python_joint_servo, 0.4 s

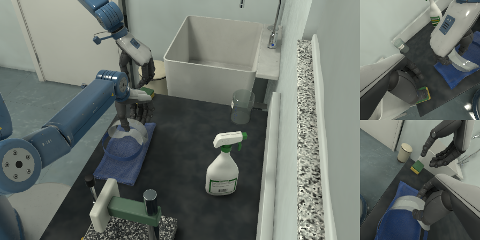R joints -2 40 -35 112 26 -55 4, 494 -206 909, -7 -10 -99, 79 60 -11, 35, tips 22 37 176, 31 93 178, 6 94 177, -18 87 172, -39 91 155. L joints 56 26 -94 100 38 -55 40, 584 -52 983, -12 12 -99, -68 71 17, 36, tips 22 -38 177, 30 -95 178, 6 -95 178, -18 -95 173, -39 -98 155. Torso joints 712. Camera 184 -1111 1775, 37 64 -67, 86 -51 0
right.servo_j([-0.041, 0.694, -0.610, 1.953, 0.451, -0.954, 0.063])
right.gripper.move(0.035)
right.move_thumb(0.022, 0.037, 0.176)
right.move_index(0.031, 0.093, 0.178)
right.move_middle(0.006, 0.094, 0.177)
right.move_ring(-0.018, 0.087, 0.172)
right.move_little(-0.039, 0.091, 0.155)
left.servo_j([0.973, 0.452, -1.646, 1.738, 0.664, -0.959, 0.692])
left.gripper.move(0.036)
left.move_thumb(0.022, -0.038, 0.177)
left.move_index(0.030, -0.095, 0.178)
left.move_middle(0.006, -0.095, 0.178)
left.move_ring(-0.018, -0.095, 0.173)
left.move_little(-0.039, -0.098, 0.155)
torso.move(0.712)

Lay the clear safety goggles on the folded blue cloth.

right.servo_j([-0.043, 0.688, -0.615, 1.932, 0.450, -0.934, 0.056])
right.gripper.move(0.021)
right.move_thumb(0.024, 0.054, 0.172)
right.move_index(0.030, 0.080, 0.175)
right.move_middle(0.006, 0.090, 0.176)
right.move_ring(-0.018, 0.086, 0.172)
left.servo_j([0.972, 0.453, -1.646, 1.739, 0.663, -0.959, 0.693])
left.move_ring(-0.018, -0.096, 0.173)
